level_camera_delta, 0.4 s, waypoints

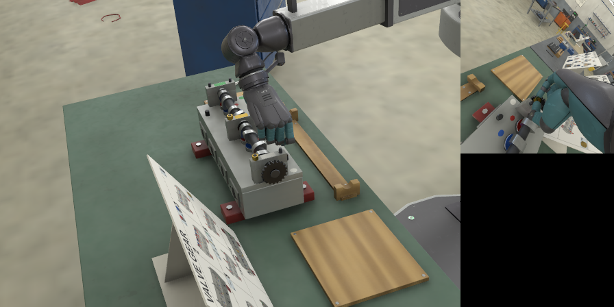R 26 685 1055, -1 100 1, 45 1 -89, 0, tips 17 36 104, 19 59 104, 7 33 70, -8 29 64, -17 31 56. Base. Camera 850, -6 55 83, 99 12 0

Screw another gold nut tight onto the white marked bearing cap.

R501511501500500500501t500503498i501495497m500500500r500500499l500500501 B500500500
